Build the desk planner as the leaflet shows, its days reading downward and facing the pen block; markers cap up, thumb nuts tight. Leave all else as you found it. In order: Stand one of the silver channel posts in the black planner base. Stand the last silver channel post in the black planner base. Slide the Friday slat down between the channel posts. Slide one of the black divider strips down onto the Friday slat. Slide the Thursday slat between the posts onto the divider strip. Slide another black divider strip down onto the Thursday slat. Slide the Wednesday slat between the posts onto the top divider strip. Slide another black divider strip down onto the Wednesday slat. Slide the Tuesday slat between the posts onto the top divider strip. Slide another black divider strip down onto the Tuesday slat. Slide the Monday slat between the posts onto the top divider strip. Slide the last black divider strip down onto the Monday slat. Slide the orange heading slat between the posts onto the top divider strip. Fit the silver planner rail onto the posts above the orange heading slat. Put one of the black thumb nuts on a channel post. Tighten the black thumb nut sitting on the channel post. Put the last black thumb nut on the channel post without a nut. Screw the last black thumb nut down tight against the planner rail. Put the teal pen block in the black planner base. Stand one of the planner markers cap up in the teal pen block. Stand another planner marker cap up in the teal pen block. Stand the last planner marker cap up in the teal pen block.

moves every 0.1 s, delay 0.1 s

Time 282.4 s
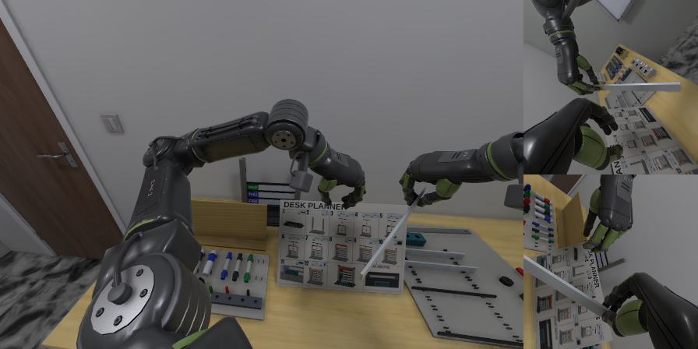C531 R583564328522595522439496579000t515541624i524553625m506554625r490543556l478542551e600550233 L544567331516595526402511519022t515472625i524435625m507435625r490460566l479461560e445550348 E553531

L522499466505531502500
L521499467505531503500
L520499470504528503500
L517499474504525502500e530495502
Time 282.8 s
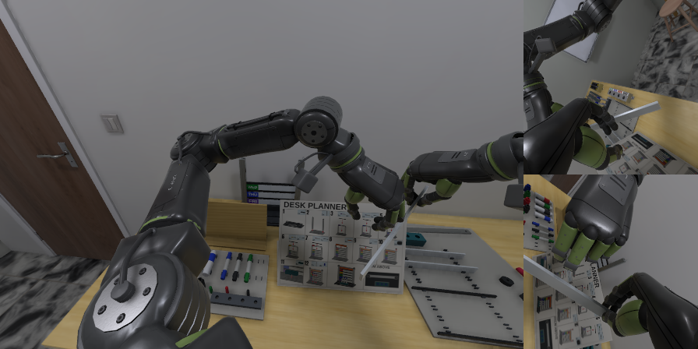C531 R583564328522595522439496579000t515541624i524553625m506554625r490543556l478542551e600550233 L554566317523594523421504562022t515472625i524435625m507435625r490460566l479461560e460548351 E553531

L512499480503519501500
L508499487502512500500
L504499493501506500500
hold
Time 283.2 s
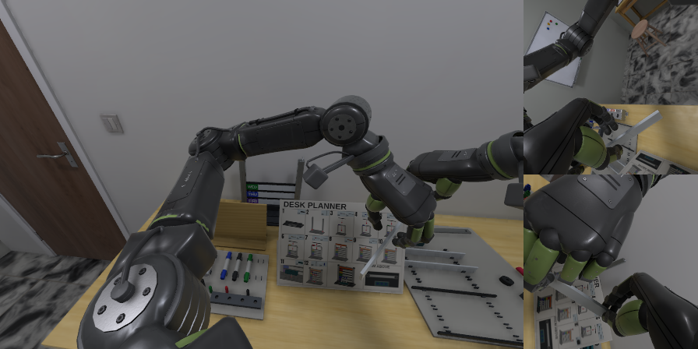C531 R583563328522595522439496579000t515541624i524553625m506554625r490543556l478542551e600550234 L559566310527594521439500579022t515472625i524435625m507435625r490460566l479461560e470546352 E553531

L499499498
L499499498
hold
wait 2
Rt507546469 L500500499
